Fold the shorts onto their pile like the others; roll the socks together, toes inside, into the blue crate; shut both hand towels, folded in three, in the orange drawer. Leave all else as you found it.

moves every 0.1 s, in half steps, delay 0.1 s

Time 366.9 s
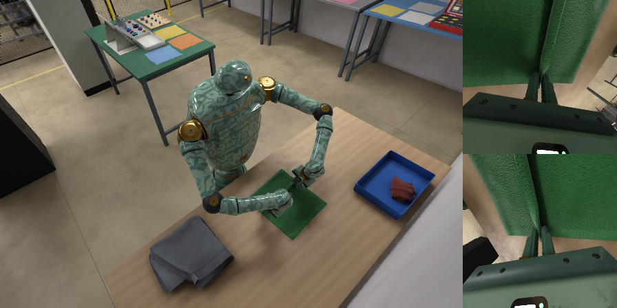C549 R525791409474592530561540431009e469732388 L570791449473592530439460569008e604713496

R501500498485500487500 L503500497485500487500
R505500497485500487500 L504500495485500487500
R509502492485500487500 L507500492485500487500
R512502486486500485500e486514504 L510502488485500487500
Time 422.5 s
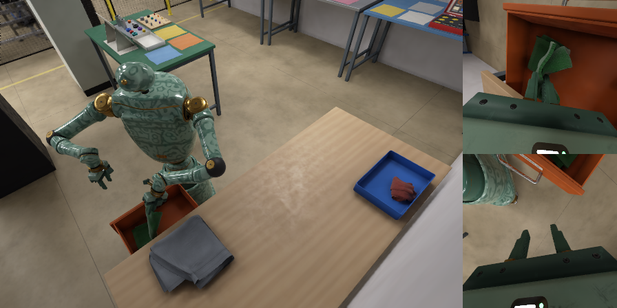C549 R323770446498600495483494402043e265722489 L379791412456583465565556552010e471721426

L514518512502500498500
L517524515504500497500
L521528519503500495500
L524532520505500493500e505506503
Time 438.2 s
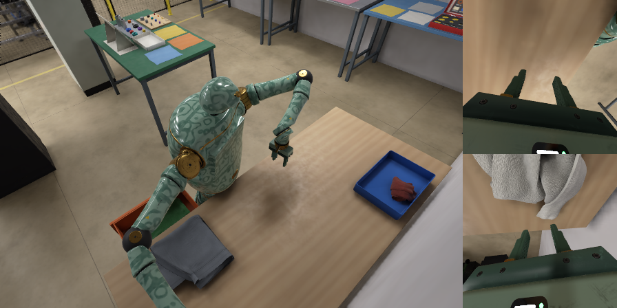C549 R442769260484592465582492443043e411702338 L549761460500600500428500569055e579679520

R489542469497478499500
R491538473499480498500
R492532477500482500500
R495526482498486501500
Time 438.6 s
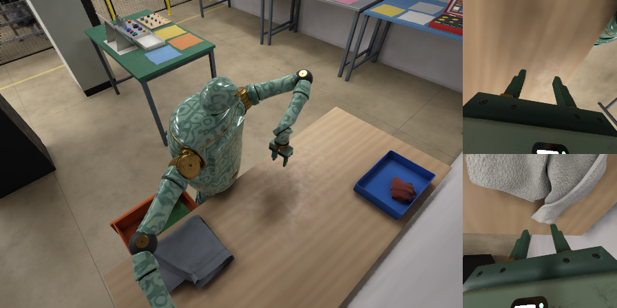C549 R440778253490592462590492457043e415707336 L549761460500600500428500569055e579679520

R497518488498492501500
R499508494500496500500
hold
hold
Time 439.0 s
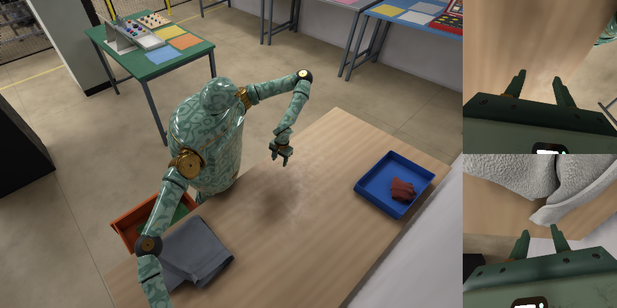C549 R439783250492592461593493464043e418710336 L549761460500600500428500569055e579679520

R498498501
hold
R498502501
R500506500
R500512500
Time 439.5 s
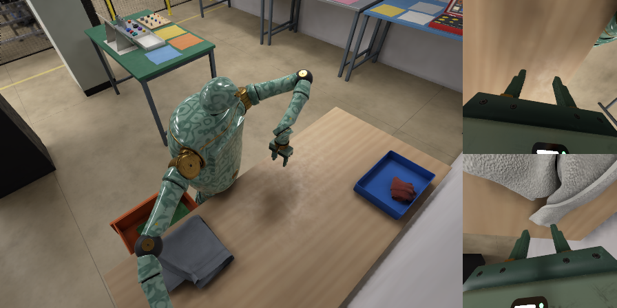C549 R439783250492592461593492464043e418710336 L549761460500600500428500569055e579679520

R498516501
R497520499
R497522499e512506497
R498524501
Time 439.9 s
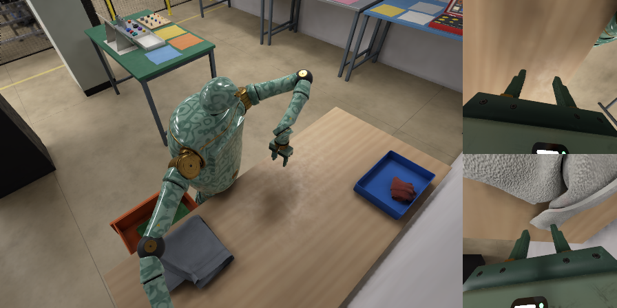C549 R438787250492592461593493464043e420712336 L549761460500600500428500569055e579679520

R497522499500500500497
R497522499
R497518499
R497514499
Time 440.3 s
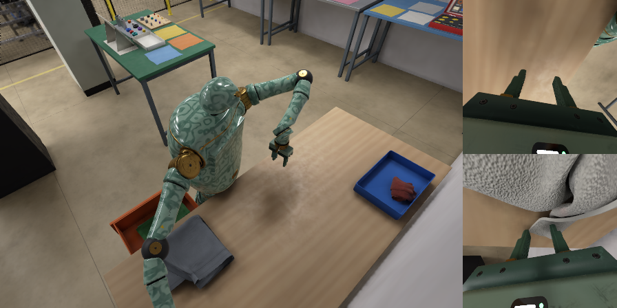C549 R438792250493592461593492464040e423715335 L549761460500600500428500569055e579679520

R498512501
hold
hold
R497510499499498498500
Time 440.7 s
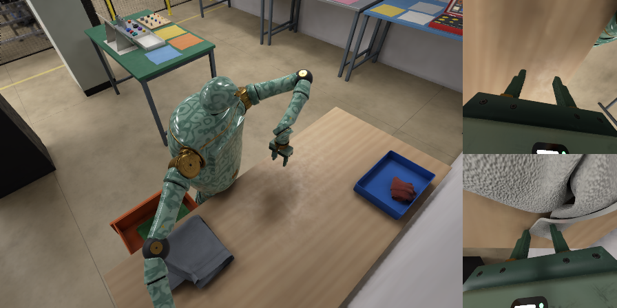C549 R438792250493592461593491464040e423715335 L549761460500600500428500569055e579679520

R497510499499498494500
R496510500500498493500
R496508500499498494500
hold
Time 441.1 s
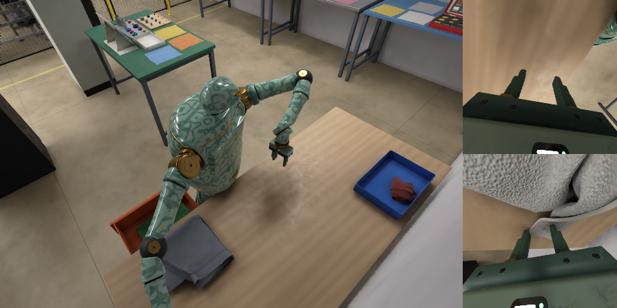C549 R438792250499591459593485465040e421715336 L549761460500600500428500569055e579679520

hold
hold
R499510498502500499495
R501510497502500499490
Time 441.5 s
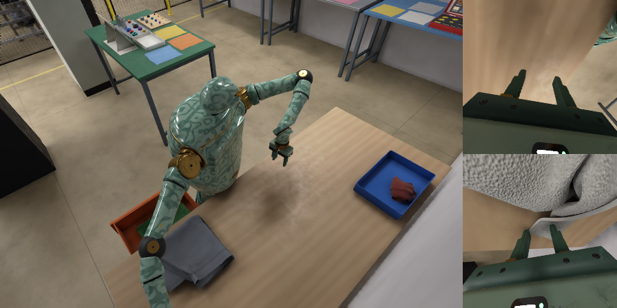C549 R438792250500591459593485465040e420714336 L549761460500600500428500569055e579679520

R505510497
R507508496500498500495
R507508496
R507508496499500498494
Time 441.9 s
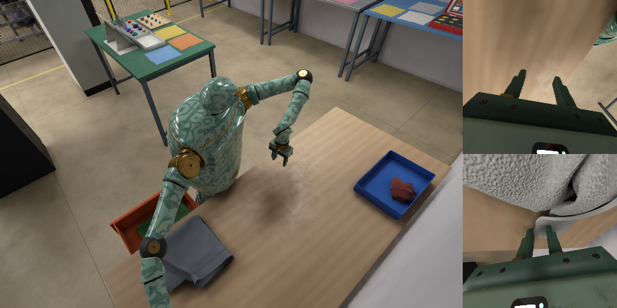C549 R438792250499591460593485465025e421715336 L549761460500600500428500569055e579679520

R509508495
R509508495499500498495
R510508497
R508508498500498500495
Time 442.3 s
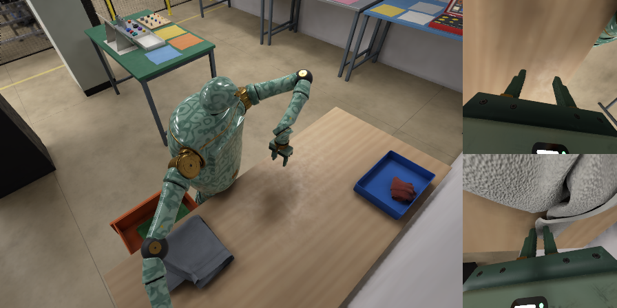C549 R439793249500591459592485465015e422715336 L549761460500600500428500569055e579679520

R510508497
R508508498500500500497
R508508498
R506508499
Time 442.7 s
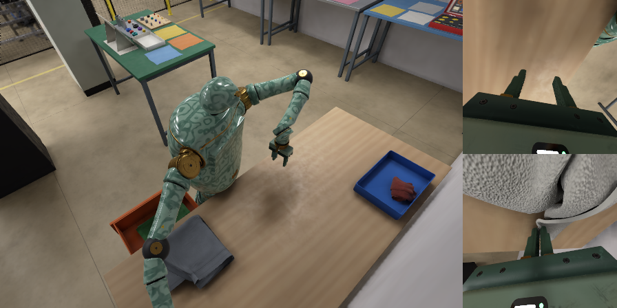C549 R440793248500591459592485465005e423716336 L549761460500600500428500569055e579679520

R508508498
R508508498
hold
hold
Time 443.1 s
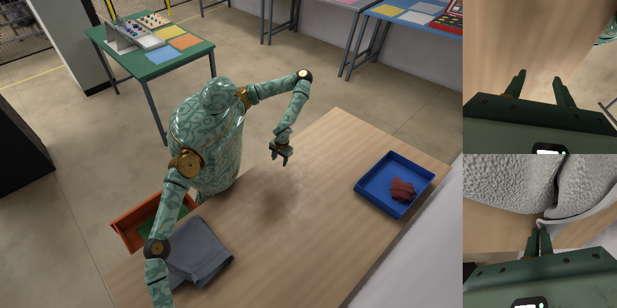C549 R441793248500591459592484465005e424716335 L549761460500600500428500569055e579679520

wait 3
R504504502
R506496506
R505486509
R503474510503502501500
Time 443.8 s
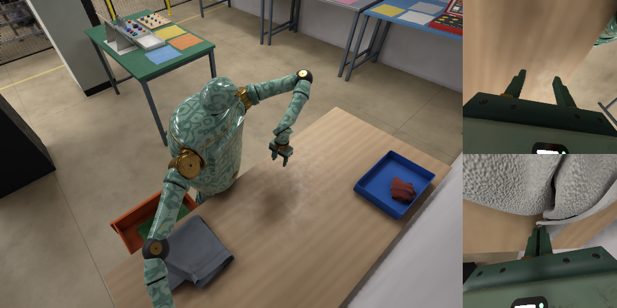C549 R442792249500591459593484465004e423715336 L549761460500600500428500569055e579679520

R503464512503504501500
R505460513502504499500
R505460513
R505460513502502499500
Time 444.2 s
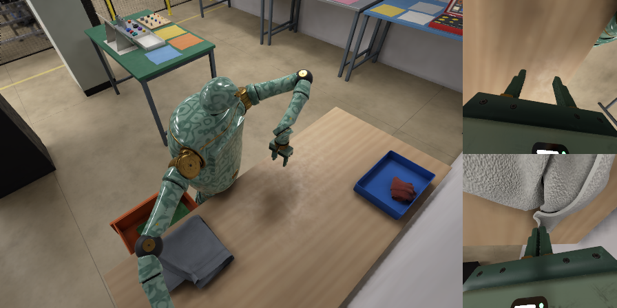C549 R443784251499592460592485463004e418710336 L549761460500600500428500569055e579679520

R504464511503504501500
R503468510
R502476508
R503484505
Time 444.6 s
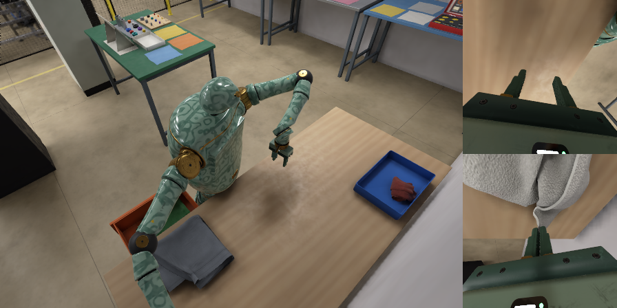C549 R444777253498592461591486461004e415706337 L549761460500600500428500569055e579679520

R502492503
hold
hold
R504486507501502497500
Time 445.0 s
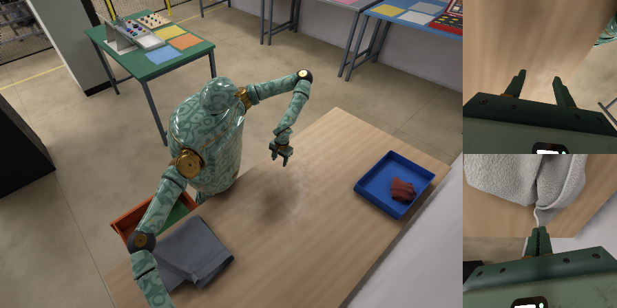C549 R444776254498592461591486461004e414705337 L549761460500600500428500569055e579679520

R508470514
R514450524501500495500
R521436532503500494500
R525424539502502492500
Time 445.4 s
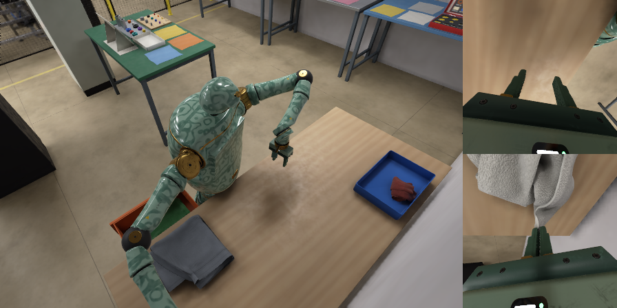C549 R446768258500592462590483461004e410701338 L549761460500600500428500569055e579679520

R530416545502502492500
R532414548504502491500
R535414549503500489500
R536416551503500489500
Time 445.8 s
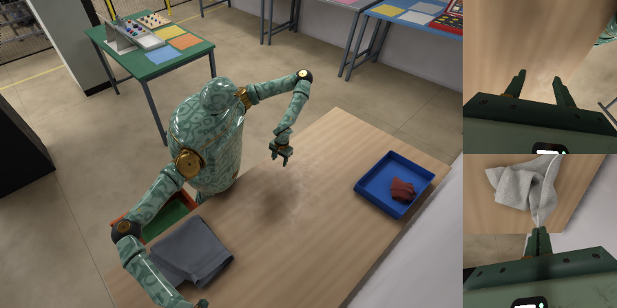C549 R453750267506593463589478459004e404693341 L549761460500600500428500569055e579679520

R538418554504502491500e484488512
R541422555504502491500
R543424554503500489500
R542424557503498489500
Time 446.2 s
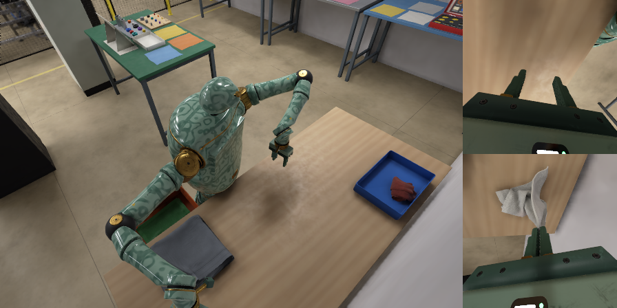C549 R461733279512593464587473458004e400690344 L549761460500600500428500569055e579679520

R544422560502498492500
R547422561502500492500
R549424562502500492500
R550424563501498490500
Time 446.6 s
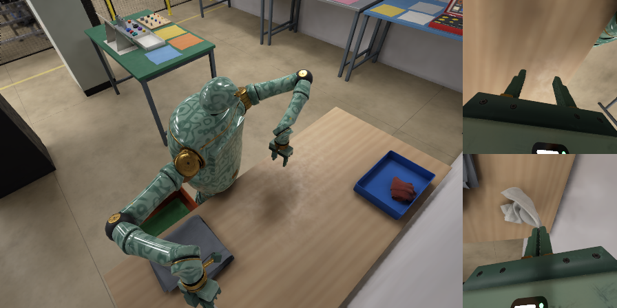C549 R471717291518592465585467458004e400689344 L549761460500600500428500569055e579679520

R552426567501498490500
R553428569504500491500
R554432566502500492500
R557432564499498491500
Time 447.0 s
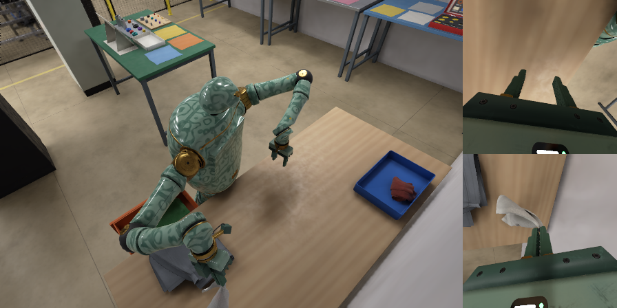C549 R482701306524591467583462458004e411695338 L549761460500600500428500569055e579679520

R557434567499498491500
R554438570499498491495
R553442571500500493500
R553448571502500492500e535438501 Le502500499
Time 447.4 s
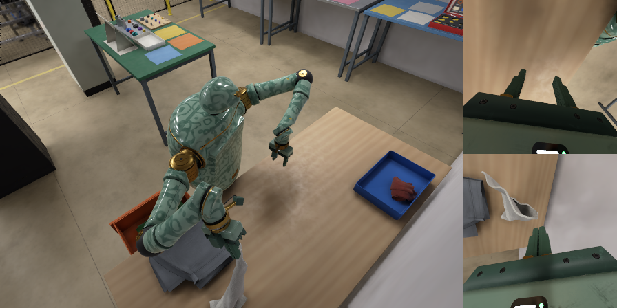C549 R493689320530589467581457459000e426693333 L549761460500600500428500569055e579679520

R546458564502500492500e526442506
R525476536
hold
hold
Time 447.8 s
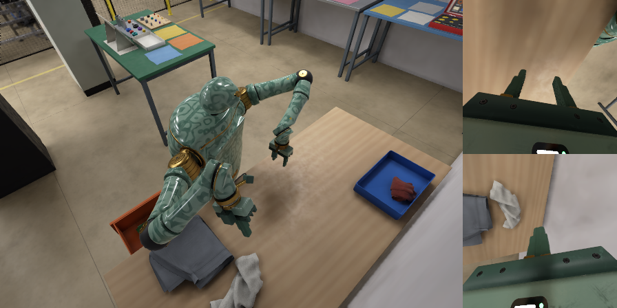C549 R501682330533588467579455458000e432682333 L549761460500600500428500569055e579679520

hold
R499498503
hold
hold
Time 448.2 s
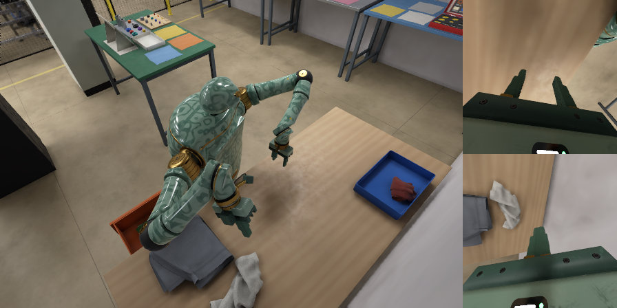C549 R501682330534588468579455458000e432682333 L549761460500600500428500569055e579679520

hold
R500506504503504501510
R502516508504510500509
R505528513509518499500e494498501
R505540518513524499507e492496502
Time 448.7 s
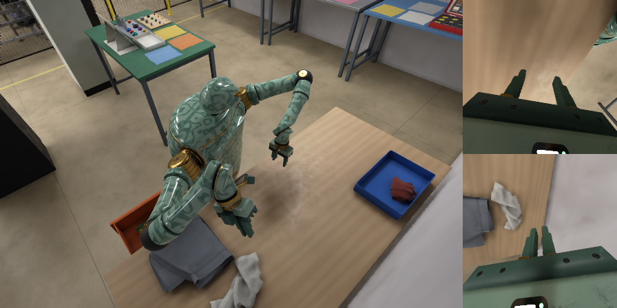C549 R502684331533589468577455455009e432683333 L549761460500600500428500569055e579679520

R507550521516528500500e492496502
R508558523518532499510
R508562523518534499500
R507566524519532501508
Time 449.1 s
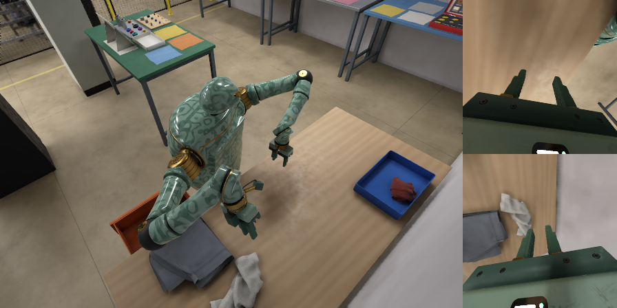C549 R504694335527592472566461435023e431682334 L549761460500600500428500569055e579679520

R508568526521532500500
R508568526520534498507
R507570524518534499500
R507572524519532501506
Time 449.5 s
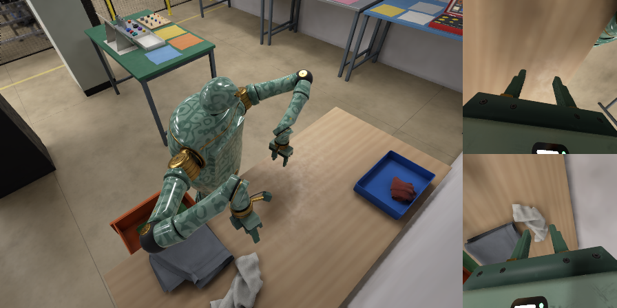C549 R506709340521596480547472416038e431686333 L549761460500600500428500569055e579679520

R506576522519532501500
R506576522516532500500
R506578522511534503500
R505580520507536505500
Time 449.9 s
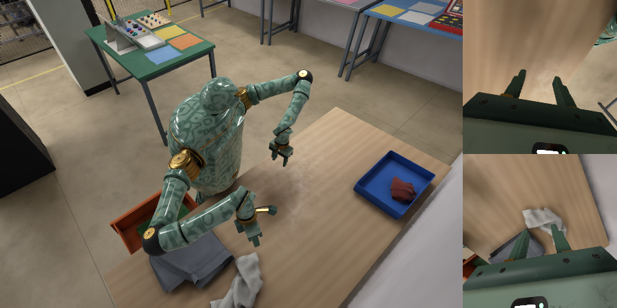C549 R507725345516598488524484404044e432691332 L549761460500600500428500569055e579679520

R505584520507536505500
R502586520507534505500
R502590520507536505500
R502592520506536506500
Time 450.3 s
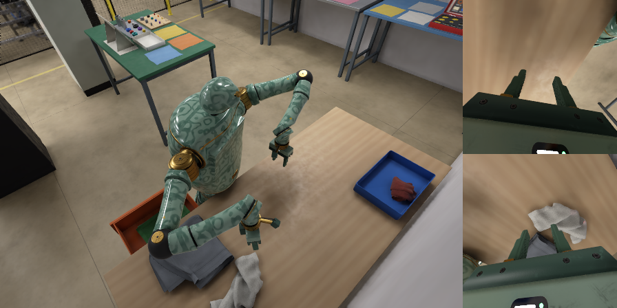C549 R508744349509599490498490400044e436695331 L549761460500600500428500569055e579679520

R502594520506536506500
R502594520507534505500
R503588517506530503500
R501578513505526504500e522524501
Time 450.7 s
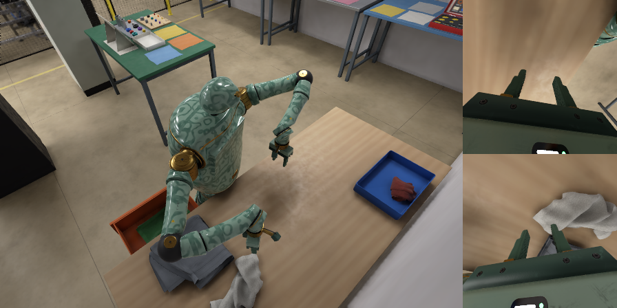C549 R509764353502600494472495404044e441702331 L549761460500600500428500569055e579679520

R500560512504522502500
R501540509503516501500
R499520505
hold
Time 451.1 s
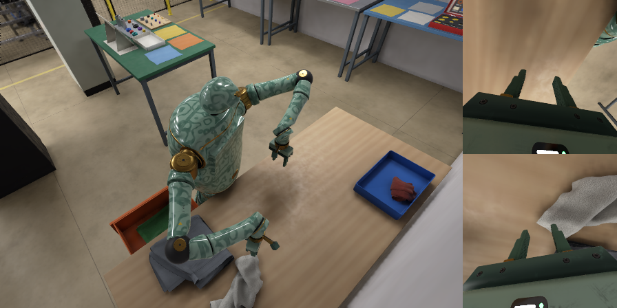C549 R510778355499600497456497410044e445707331 L549761460500600500428500569055e579679520

hold
hold
hold
R499504498
R499510498
